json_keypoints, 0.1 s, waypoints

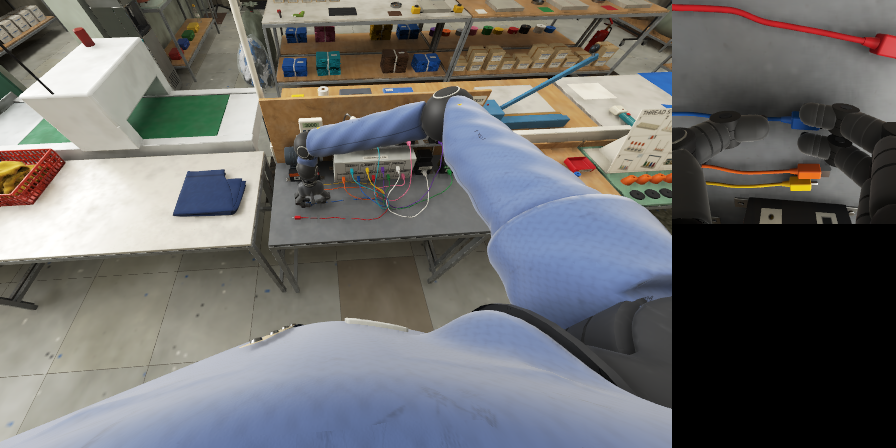R 776 60 13, 14 0 -99, -6 100 -1, 25, tips 0 -25 158, 15 23 159, -15 24 159. Base. Camera 127 -8 878, 52 -3 -85, -6 -100 0
{"arm": {"points": [759.6, 59.9, 132.0, 777.5, 37.3, 13.3, 775.0, 82.6, 13.0], "thumb": [0.0, -24.6, 157.7], "index": [15.2, 22.6, 159.3], "middle": [-15.2, 24.0, 159.4]}, "base": [0.0, 0.0, 0.000]}

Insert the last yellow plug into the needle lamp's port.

{"arm": {"points": [755.5, 59.3, 129.6, 773.4, 40.1, 10.9, 771.2, 78.9, 10.7], "thumb": [0.0, -25.6, 157.7], "index": [15.2, 21.6, 159.3], "middle": [-15.2, 23.0, 159.4]}, "base": [-0.1, -0.1, -0.001]}
